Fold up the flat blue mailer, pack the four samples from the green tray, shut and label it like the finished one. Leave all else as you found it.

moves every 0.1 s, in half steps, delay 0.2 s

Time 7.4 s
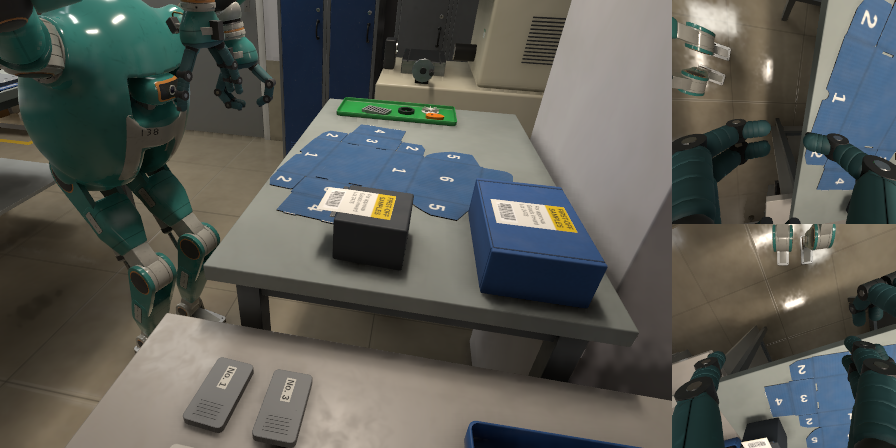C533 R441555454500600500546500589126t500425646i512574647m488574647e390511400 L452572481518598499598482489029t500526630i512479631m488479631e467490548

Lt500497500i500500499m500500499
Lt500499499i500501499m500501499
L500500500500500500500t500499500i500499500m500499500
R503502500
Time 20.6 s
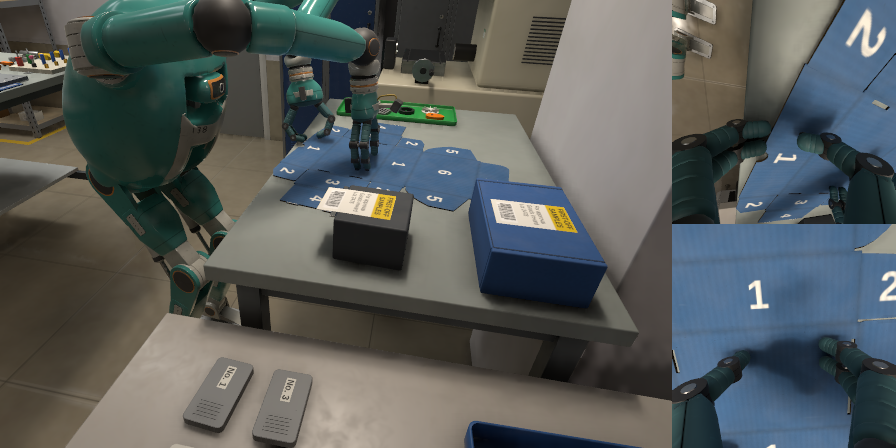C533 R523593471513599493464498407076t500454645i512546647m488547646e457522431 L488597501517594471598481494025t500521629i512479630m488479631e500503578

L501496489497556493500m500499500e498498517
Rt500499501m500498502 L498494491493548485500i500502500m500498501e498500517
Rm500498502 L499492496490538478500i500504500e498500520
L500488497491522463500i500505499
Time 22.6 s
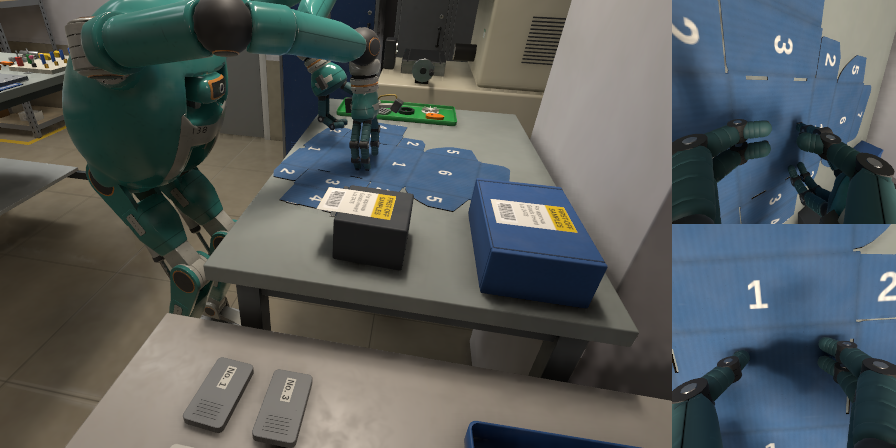C533 R523593471513599493463498407076t500453646i512546647m488546647e457522431 L514584496549585481580448470024t500521629i512480630m488479630e500502572

L507504499
L492490506503500503500
Rm500499501 L481476515503500507500
L476466524503500510500
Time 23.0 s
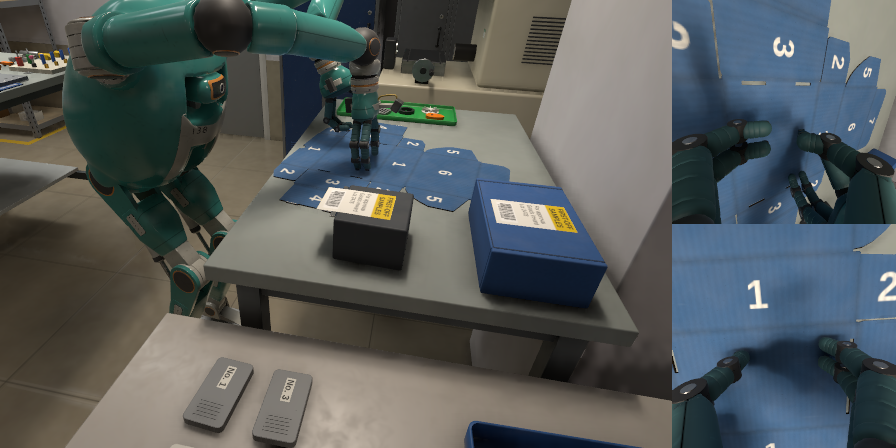C533 R523593471513599492463498407076t500453645i512546647m488546647e457522431 L514585496544588483582453469024t500521629i512480630m488479630e500502574

L477464532504500512500e485474535
L481468541506500513500
L486474550507504512500
L487496570513522513500
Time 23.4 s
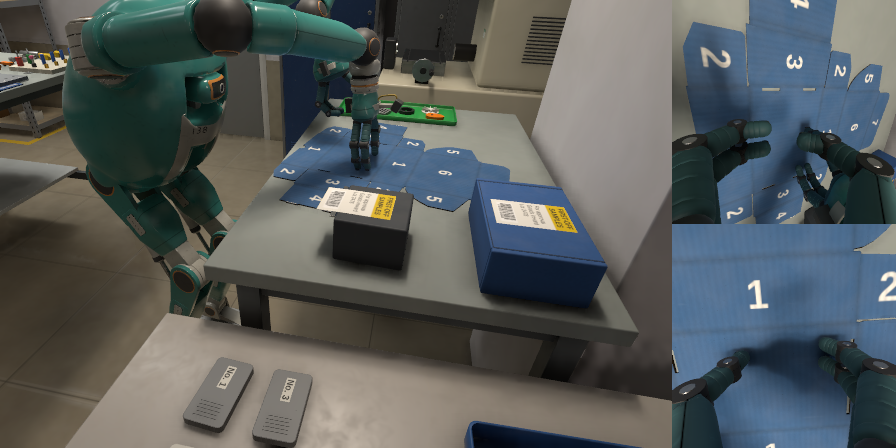C533 R523593471513599493463498407076t500453645i512546647m488546646e457522431 L509577504537592486586461467024t500521629i512480630m488479630e497497582

L488516584520538512500
L490520577518538509500
L492516558513530507500
Rm500498502 L498510530508516504500
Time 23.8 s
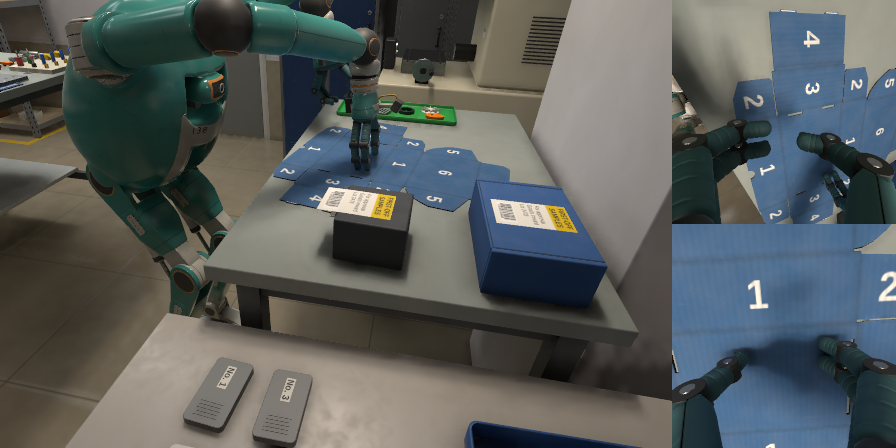C533 R523593471513599493463498407076t500453645i512546647m488546646e457522431 L505578520527596489578472445024t500521629i512480630m488479630e495500598

L503506507
hold
Rt500501501 L503502497
Le497492497
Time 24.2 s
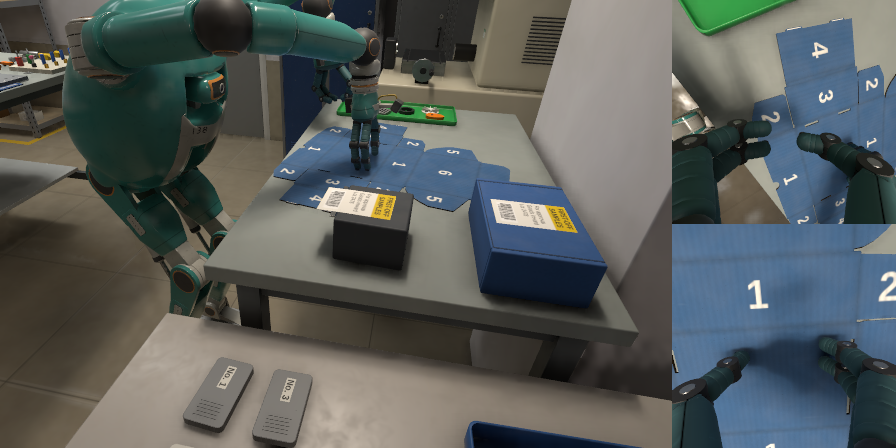C533 R523593471513599493463498407076t500453645i512546647m488546646e457522431 L504579525525596490575475438024t500521629i512480630m488479630e494501602

hold
L498494491500494503500
L488478479498482504500
L471474461498466504500
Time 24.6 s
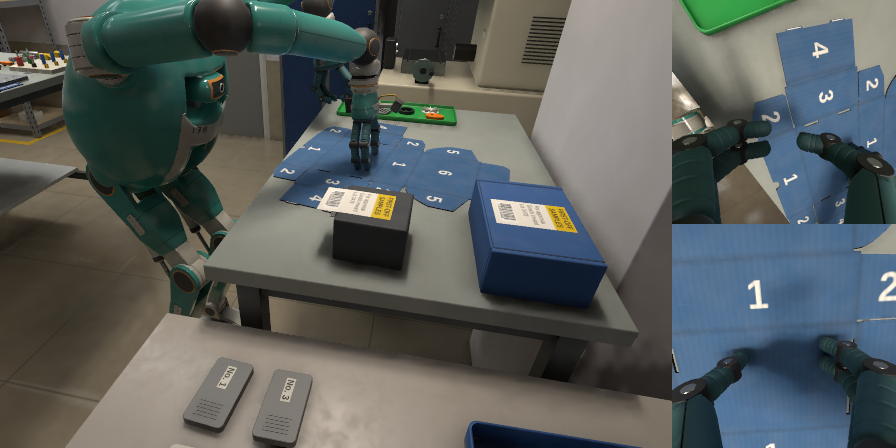C533 R523593471513599493463498407076t500453645i512546647m488546646e457522431 L504578524524597491576475440024t500521629i512480630m488479630e494500601

L458488444498452507500
L450500435495444509500e501474406
L447506432495440509500e496474406
L452528441495446509500e498490409
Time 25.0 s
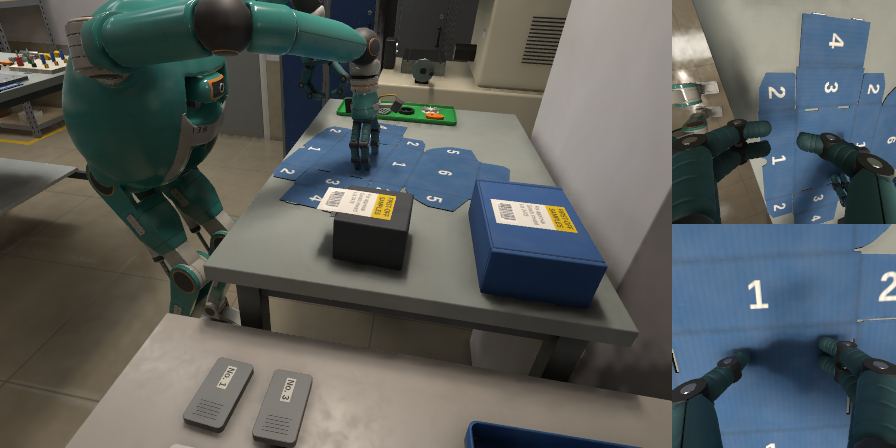C533 R523593471513599493463498407076t500453645i512546647m488546646e457522431 L494575513522598496593478469024t500521629i512480630m488479630e495494585

L466564455496460508500e508514421
Rm500498502 L481586474498476504500e515528439
L494586489e517536458
L503572497498498501500e517534476
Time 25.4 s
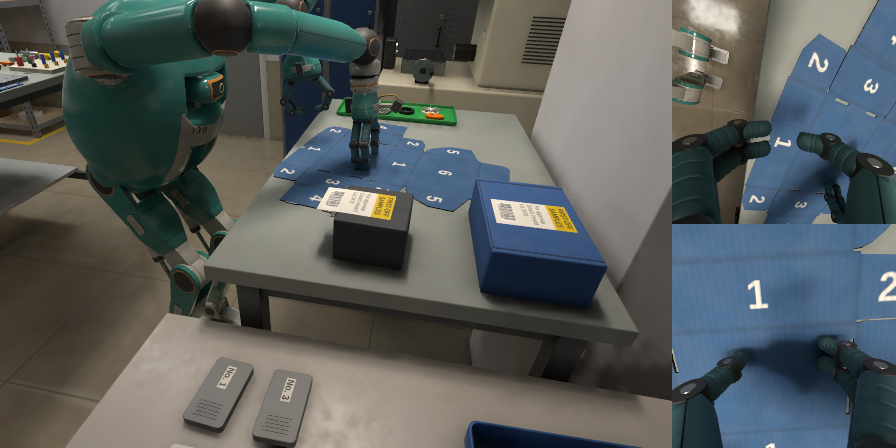C533 R523593471513599493463498407076t500453645i512546647m488546646e457522431 L486586504518598501598482500024t500521629i512480630m488479630e496496567

L504554499e513528484
L502534499e507516489
hold
hold
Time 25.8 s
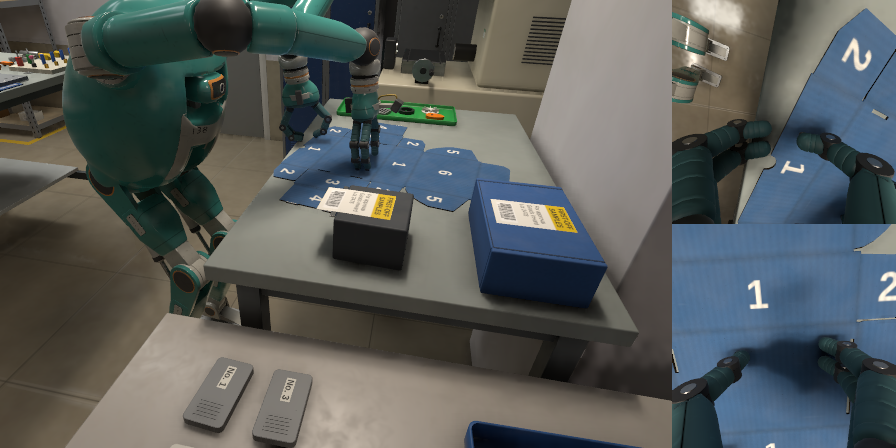C533 R523593471513599493463498407076t500453646i512546647m488546647e457522431 L485598503517598500598483501024t500521629i512480630m488480630e498501563

Li500499501
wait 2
L512502496
L519502492i500499501m500499501
L519502492498500501500i500499501m500500501
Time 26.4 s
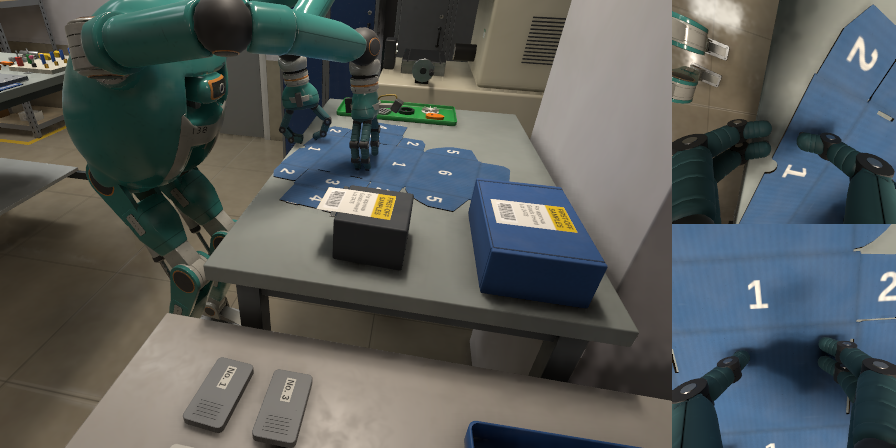C533 R523593471513599493463498407076t500453646i512546647m488546647e457522431 L486598503517598500598483501024t500521629i512480630m488480630e499502563

L518502493497500500500
L513502494497500500500m500501500
hold
L509504495m500504499
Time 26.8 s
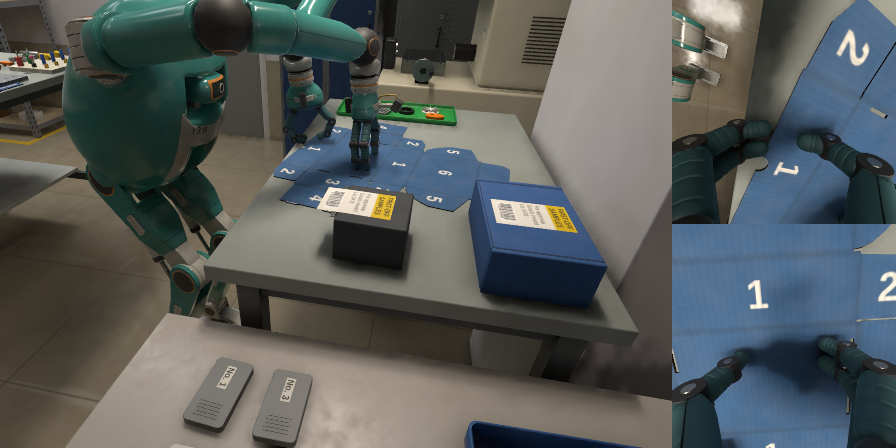C533 R523593471513599492463498407076t500453646i512546647m488546647e457523431 L488598503517599499599483500026t500521629i512479631m488476631e499502564

Li500500499m500505499
L509504495497498500500m500506499
L509502495486498499500m500507499
L509500495475500497500
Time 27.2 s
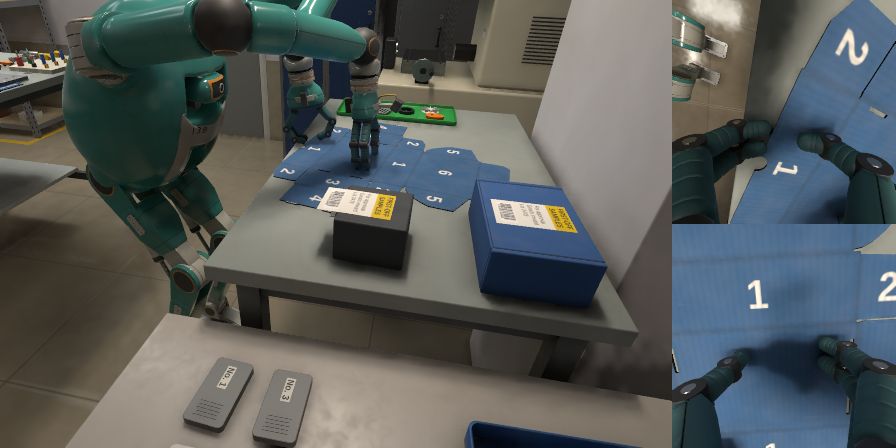C533 R523593471513599492463498407076t500453646i512546647m488546647e457522431 L488598503516599498599484501026t500521629i512479631m488476631e499502565

L511496494468504498500m500508498
L511496494466508496500m500509497
L511498494477506498500m500510496
Rm500497501 Li500500501m500511496
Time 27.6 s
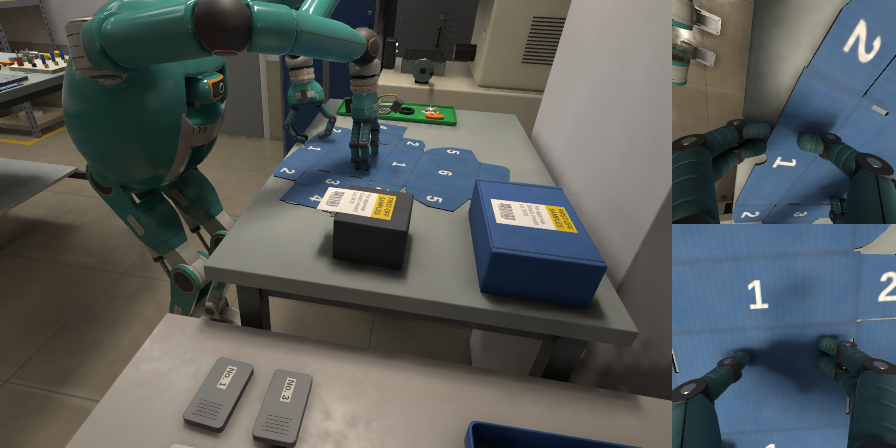C533 R523593471513599492463498407076t500453646i512546647m488546647e457522431 L489597502517595476598482500026t500521629i512480630m488475632e501504577

Lm500512496
Lm500512495
L511500494497502500500i500499501m500512495
L513498487496524498500m500513494e499498511
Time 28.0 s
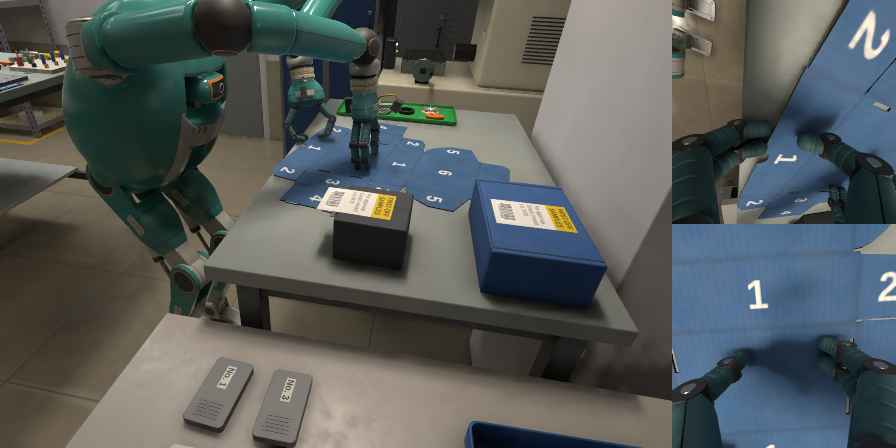C533 R523593471513599493463498407076t500453646i512546647m488546646e457523431 L488597502517595473598482500026t500521629i512480630m488476632e501505579

L515498483496548495500e499500518
L512498483495556494500i500499501m500512495e501504520
L509498485495552494500m500512495e501506517
L508498488496532495500e500502510
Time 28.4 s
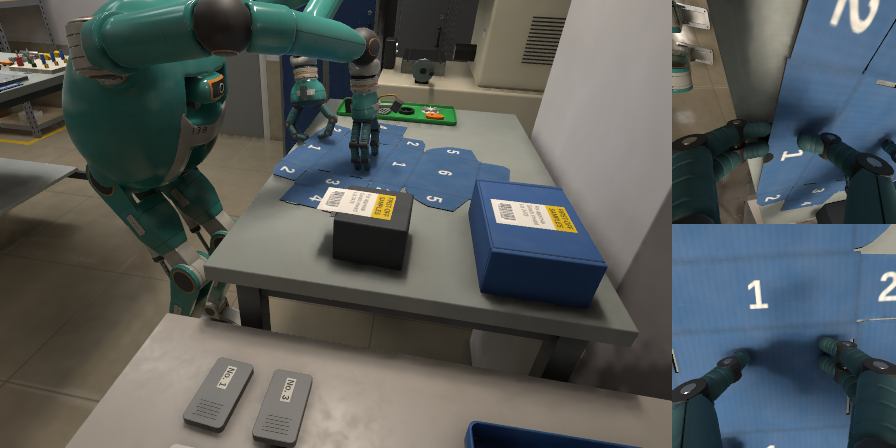C533 R523593471513599493463498407076t500453646i512546647m488546646e457522431 L488597500510594466593480471025t500521629i512479631m488479631e501505582

L509500492i500501499
Li500502499
hold
Rt500502501 L511500494499502498500m500509496
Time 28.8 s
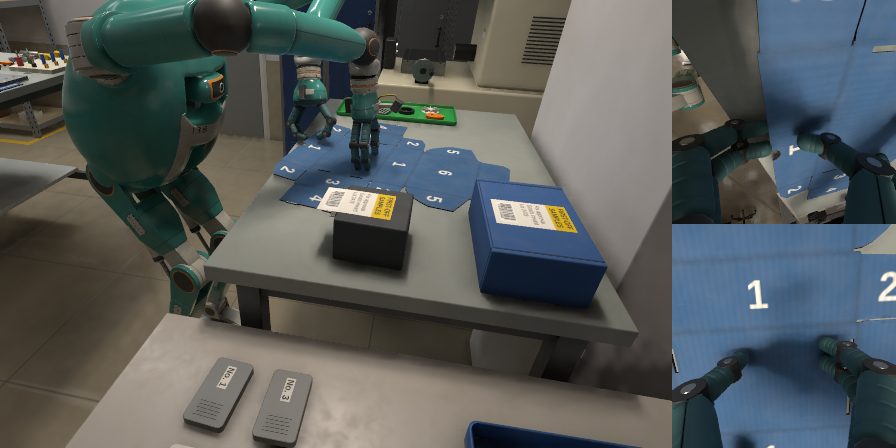C533 R523593471513599493463498407076t500453646i512546647m488546646e457522431 L488597499506593464588478458024t500521629i512478631m488481630e501506584

L508494494494516489500i500503499
L505490493488526479500m500508496
L503488495490520462500
L503486495495506450500i500505499m500499501
Rm500497502 L507480492497488446500i500507498m500493503
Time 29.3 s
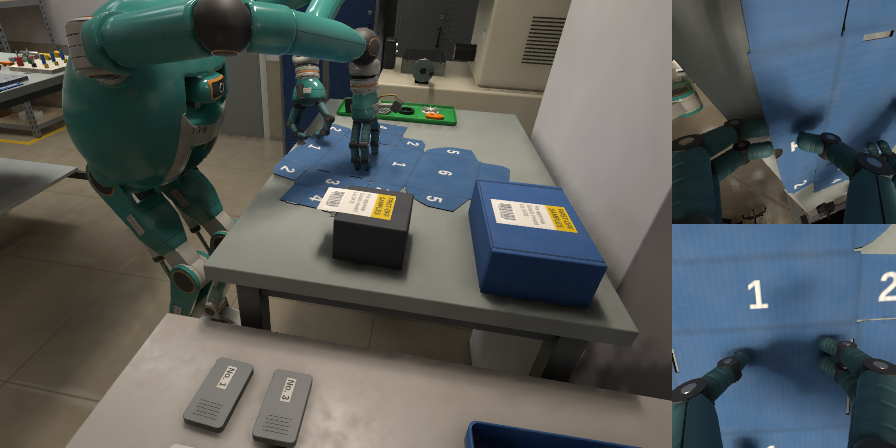C533 R523593471513599493463498407076t500453646i512546647m488546646e457522431 L488595499512590458579466449022t500521629i512476631m488487627e501506585

L511478491497478448500i500508498m500492503e498492409
Rt500502500 L511484491498484468500m500495502
L512492493497492487500i500511497
L512496493m500499501
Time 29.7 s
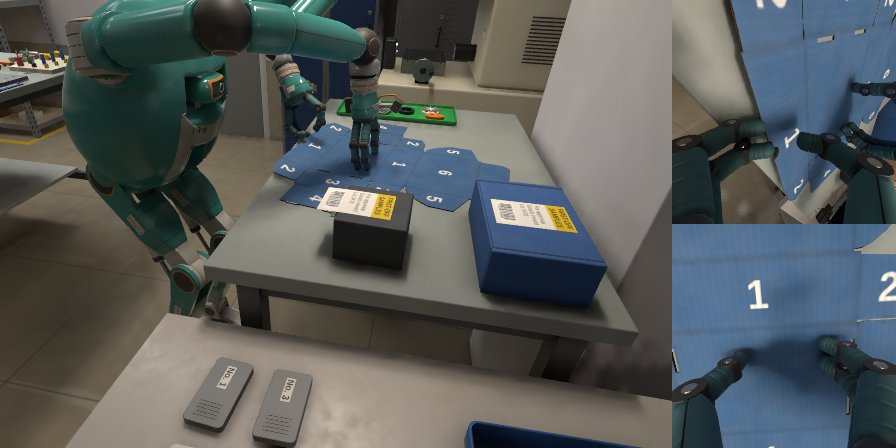C533 R523593471513599493463498407076t500453646i512546647m488546646e457522431 L488591499547579460565439455026t500521629i512474632m488481630e501505571

Li500513496
L512498493500502500500
L509494492503508500500i500514495
L509488492503512500500i500514495
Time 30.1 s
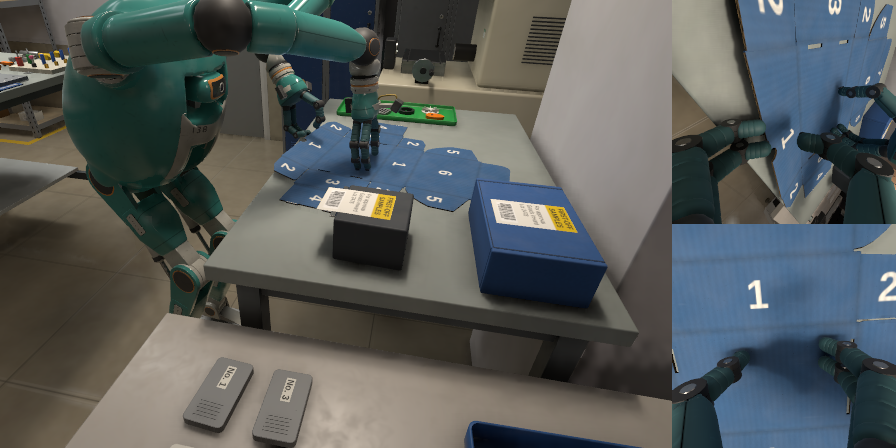C533 R523593471513599492463498407076t500453645i512546647m488546646e457522431 L488591499549578460565437457026t500521629i512475632m488480631e501505570

L517478489505502493500i500514495
Rt500501501 L524470486506486485500
L531472485503476482500i500511497e480472449
L533478486500472484500
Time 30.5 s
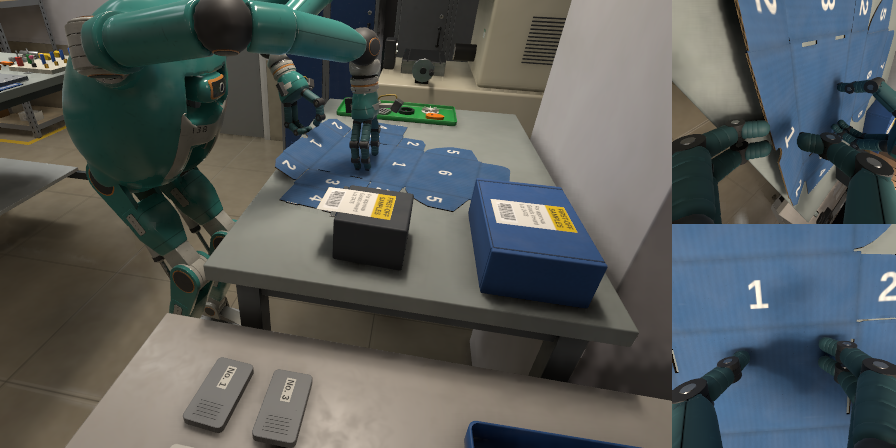C533 R523593471513599492463498407076t500453645i512546647m488547647e457522431 L490588499550578462562437453023t500521629i512481630m488480631e499501569

L535482492493470488500i500506498
L535486495487472493500i500503499
L526492497489482496500i500502499
L514496499i500501500
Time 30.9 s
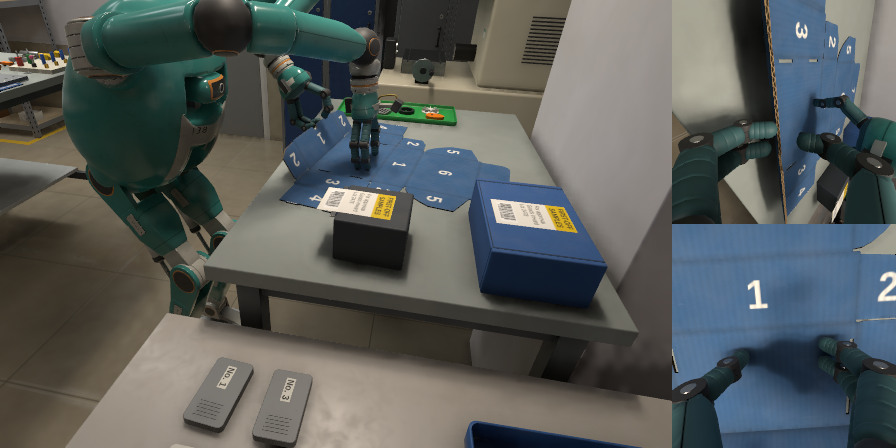C533 R523593471513599493463498407076t500452646i512546647m488546647e457522431 L496583497564572473564430468021t500521629i512486629m488480631e497499562

Rt500502500 Li500499500
Li500499500
L510500497i500499501
L533496494502500506500i500499501
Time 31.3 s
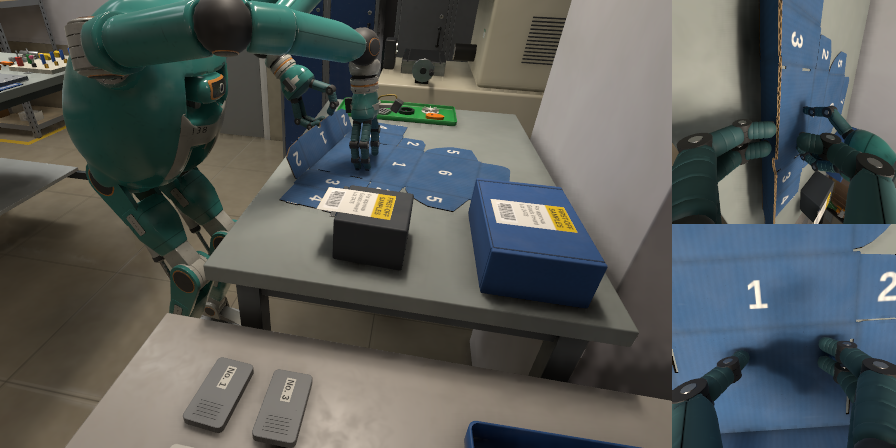C533 R523593471513599492463498407076t500452645i512546647m488546647e457522431 L498582497566570474565429474022t500521629i512484629m488480631e497499562

L558492489506500513500i500498501e505492547
L566498493507500518500i500498502e504498546
Rt500503501 L560506495507500518500i500497503e506504536
L554516497508500519500i500497503
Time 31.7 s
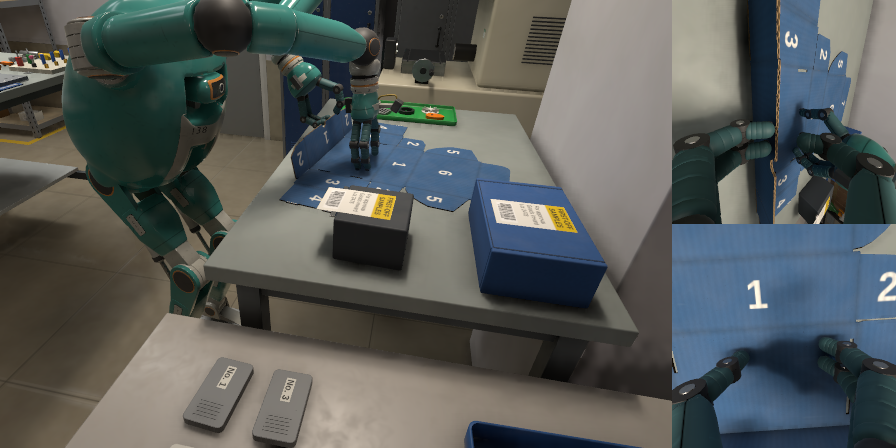C533 R523593471513599492463498407076t500452645i512546647m488546647e457523431 L504581496562575476569434472023t500521629i512482629m488480631e498499569

L547522498508500519500
L538524500508500519500
L531522500507500518500
L522516498i500499501
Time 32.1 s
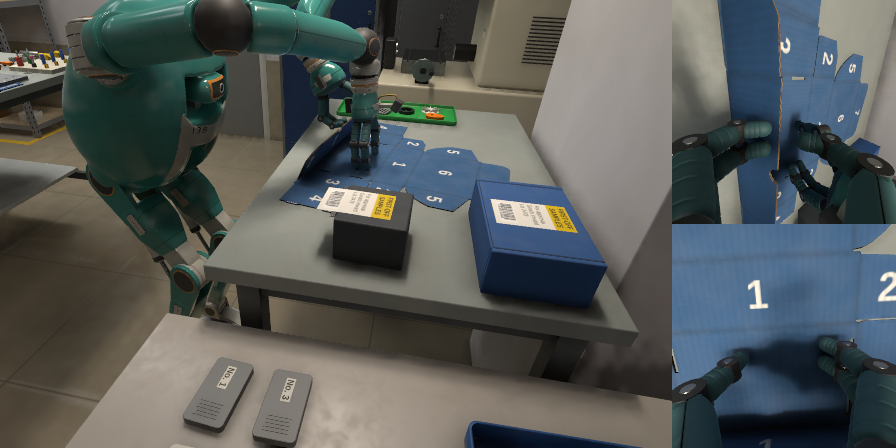C533 R523593471513599492463498407076t500453645i512546647m488546647e457522431 L514584495550584480578446469024t500521629i512480631m488480631e500502573

L510508500
L496492508503500503500
L485478517503500507500
L480468524503500510500
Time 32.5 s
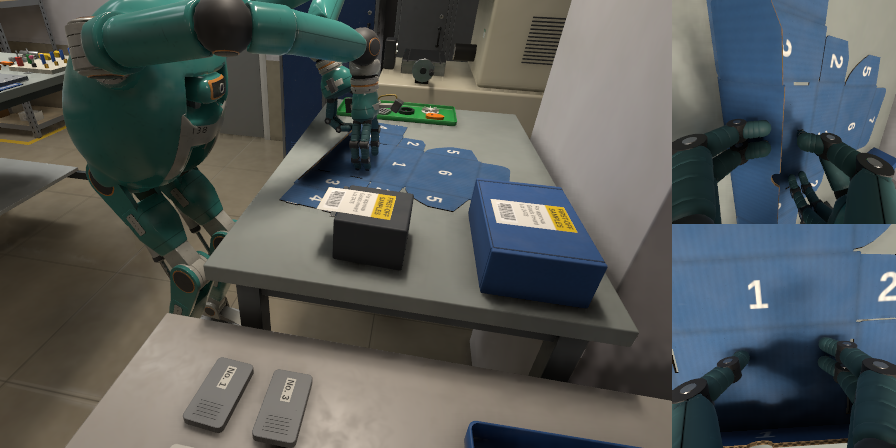C533 R523593471513599493463498407076t500453645i512546647m488546647e457522431 L516586496545588482582452468024t500521629i512479631m488480631e500502574

L478464530506500513500
L482464538506500513500i500500499e486478543
L485472548506504513500i500501499e484482554
L487494570513522513500
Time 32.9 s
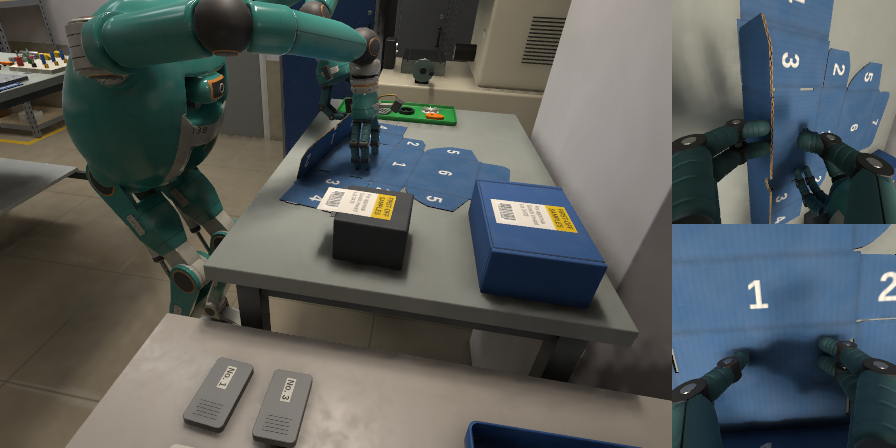C533 R523593471513599493463498407076t500453645i512546647m488546647e457522431 L511578502537592486585460466025t500521629i512478632m488479631e497498582

L488516587519538511500
L492520579518538509500
L494516559513530507500
Rm500497501 L498510530508516504500
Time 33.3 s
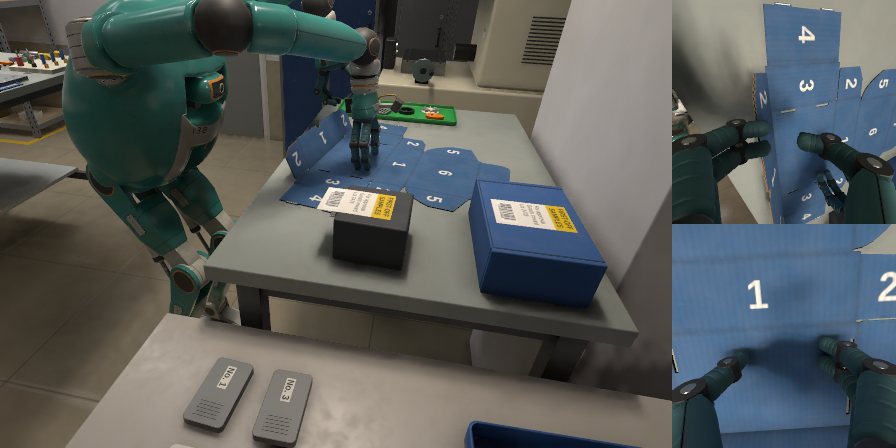C533 R523593471513599493463498407076t500453645i512546647m488546647e457522431 L507578519527595489580471447025t500521629i512479631m488479631e495500598

L501506507504506502500
L503502497
hold
L506504498
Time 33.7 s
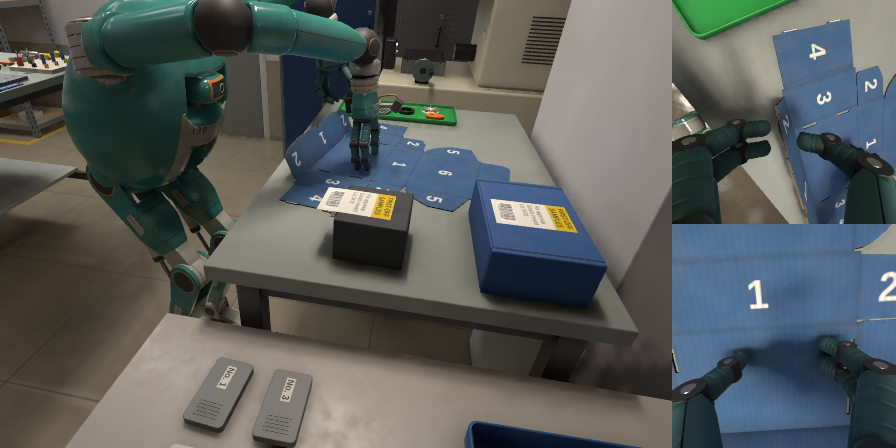C533 R523593471513599493463498407076t500453645i512546647m488546646e457522431 L506579525524597490574476437024t500521629i512479631m488479631e494501602

L507518497
L510534497e507506489
L512542496
L512540496499500498500
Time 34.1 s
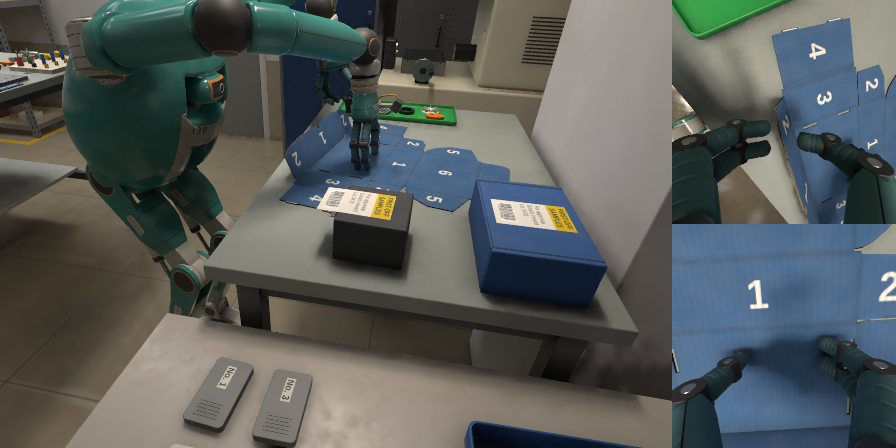C533 R523593471513599493463498407076t500453645i512546647m488546646e457523431 L506582524524597491574476437024t500521629i512479631m488479631e495502601

L511540494
L513536494502504499500
L526516487507524499500
L538494477514548501500
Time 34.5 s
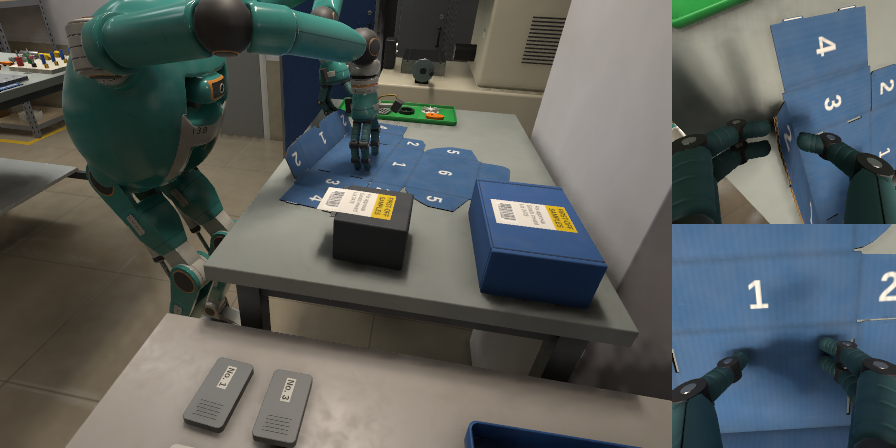C533 R523593471513599493463498407076t500453645i512546647m488546646e457523431 L508590524525596490573475437024t500521629i512479631m488479631e498505598

Rt500502501 L536488468518564503500
Rm500496502 L529492463518570503500e508496465
L519494466507564502500
L510494471495552504500
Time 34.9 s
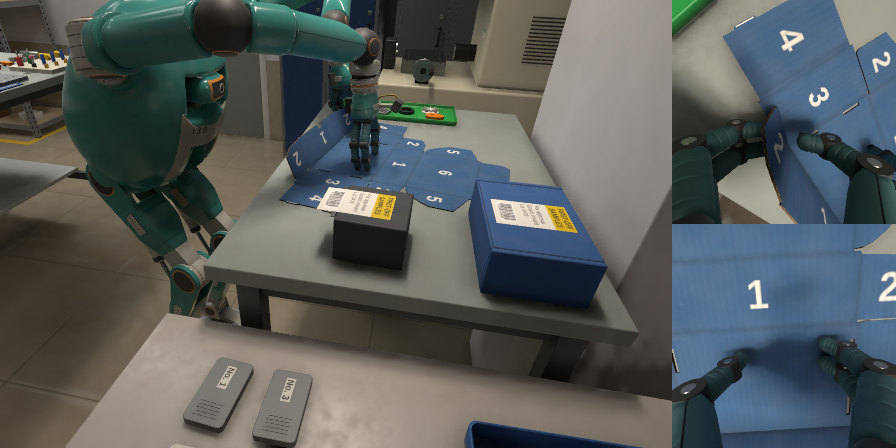C533 R523593471513599493463498407076t500453646i512546647m488546646e457522431 L515589518520598492544484412025t500521629i512479631m488479631e500506592

L507496477492548506500
L505498475489548506500i500502499
L501498466481556508500
L496500460473560509500
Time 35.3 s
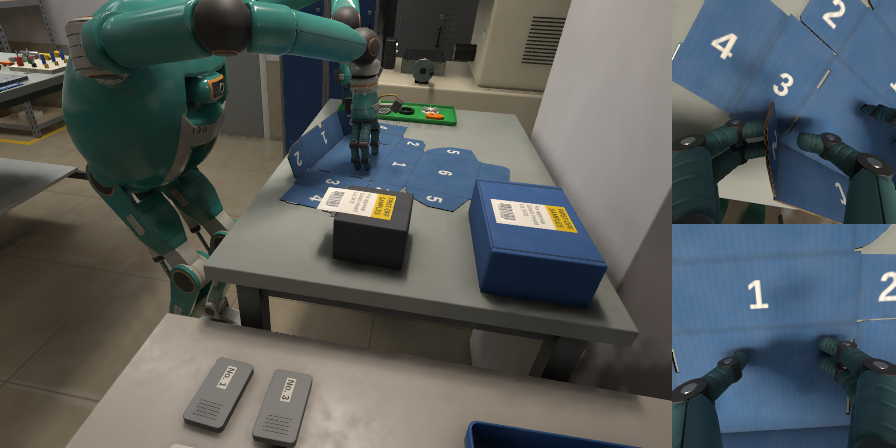C533 R523593471513599493463498407076t500453646i512546647m488546646e457522431 L516588512512598483506482402025t500521629i512479631m488479631e501509594

L493504459470546511500
L491508461470526514500
L488510463474506521500i500500501
L484514467477492526500m500502499
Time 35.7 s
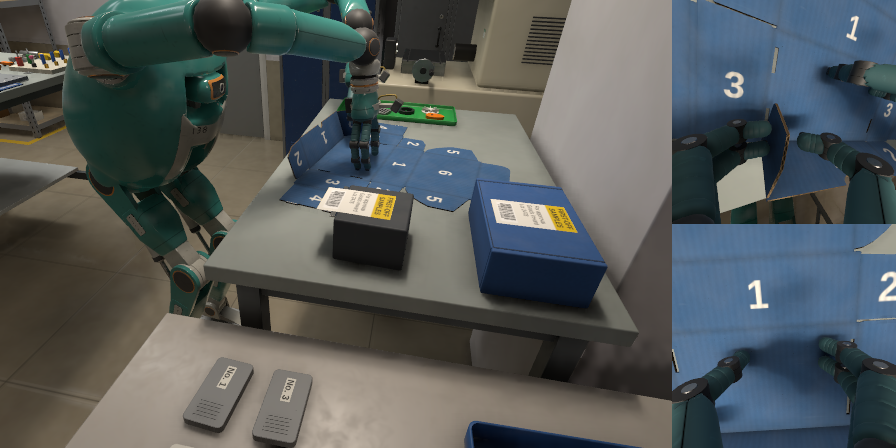C533 R523593471513599493463498407076t500453646i512546647m488546646e457522431 L514587504495592462473462411025t500521629i512480630m488478631e503518597

Rt500502500 L479516474481484528500e503524507
L481514482486484524500m500503499
L484510490491490518500m500502500
L488508494
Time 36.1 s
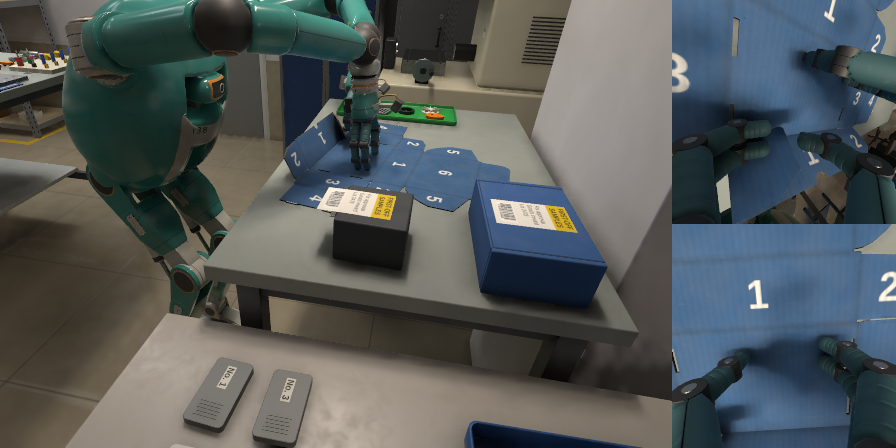C533 R523593471513599493463498407076t500453646i512546647m488546646e457523431 L509589497481583447487445418024t500522629i512480631m488480630e504523599

L493508498500498503500
L499500498
L503470497m500499500
L506438498500500500500
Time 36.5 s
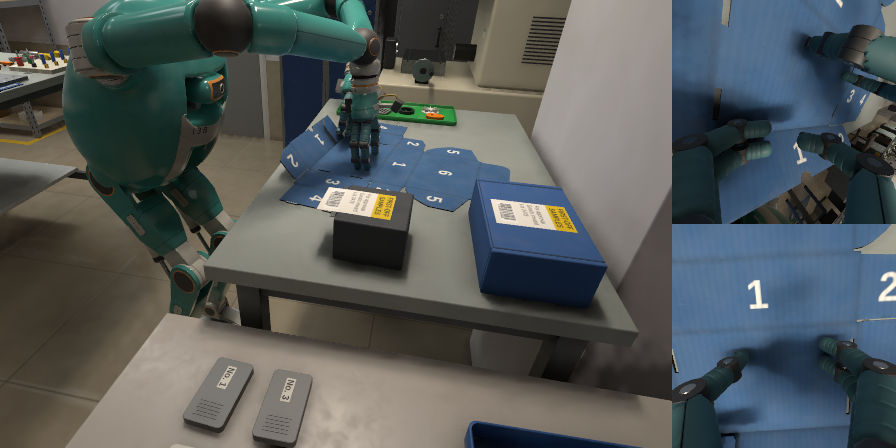C533 R523593471513599493463498407076t500453645i512546647m488546646e457523431 L507590496479580444493442419023t500521629i512480631m488481630e504524599

L517416505505506496500m500499501
Rt500502501 L533410515509516492500m500499501
L557442529517530483500e498468476
L577482538525544477500
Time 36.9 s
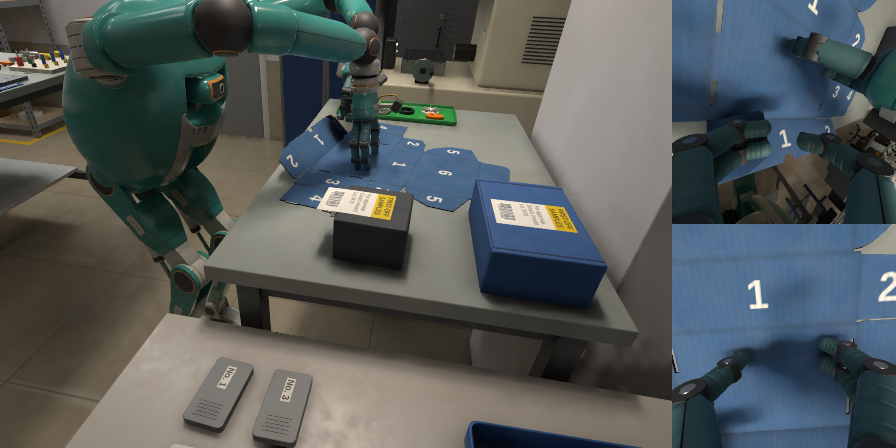C533 R523593471513599492463498407076t500453645i512546647m488546646e457523431 L509575497478582447489444418024t500521629i512480631m488480631e502518600

L586506543530548476500
L589518544531548475500
L591530540528544475500
L593544533524538478500
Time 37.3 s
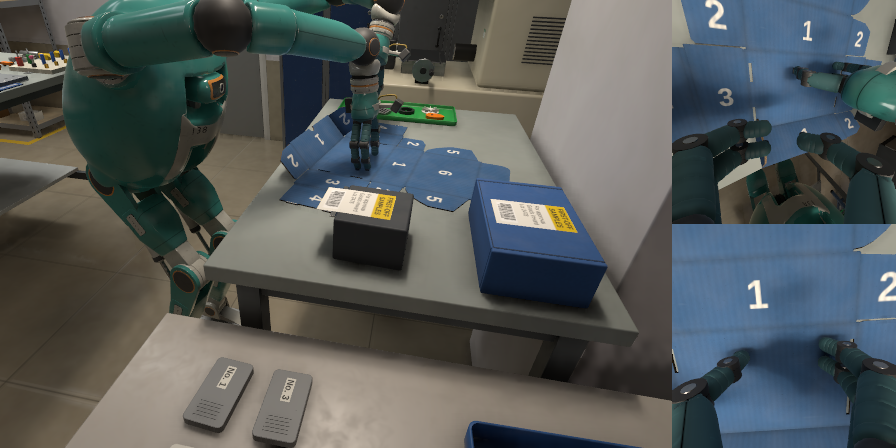C533 R523593471513599493463498407076t500453646i512546647m488546646e457522431 L525571507480593470454464419024t500521629i512480631m488480631e504516590

L592566518514524486500
L583580505506510495500
L566584498503502497500
L547578498
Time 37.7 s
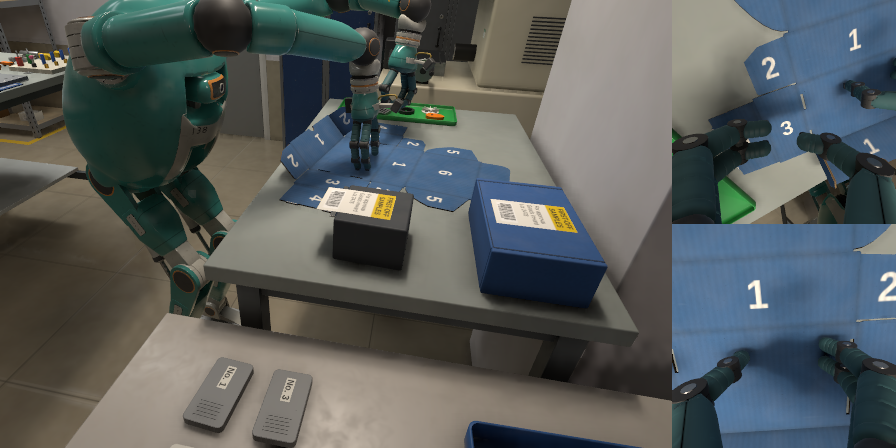C533 R523593471513599493463498407076t500453646i512546647m488546646e457522431 L544582513487598487432482429024t500521629i512480631m488480631e507523578

L527564499
L512548498
L505526496
L503510497
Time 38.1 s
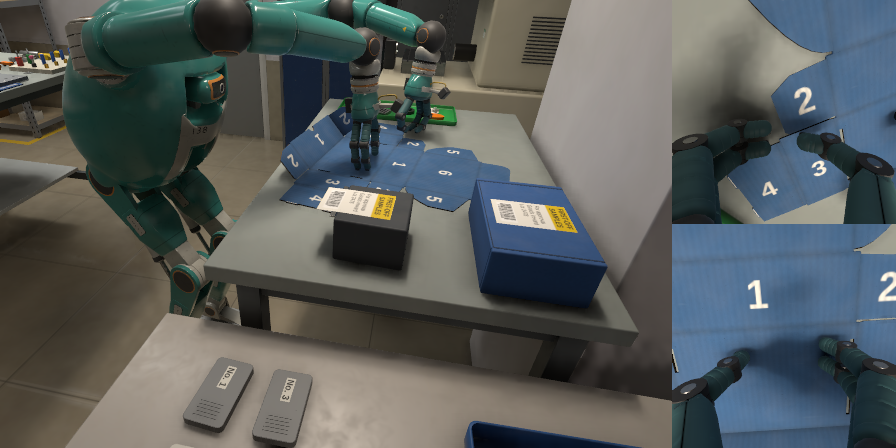C533 R523593471513599493463498407076t500453646i512546647m488546646e457522431 L552597513487598488432483429024t500521629i512480631m488480631e509531573

Li500499500
hold
Lm500499500
L501504489
L499504480i500499500
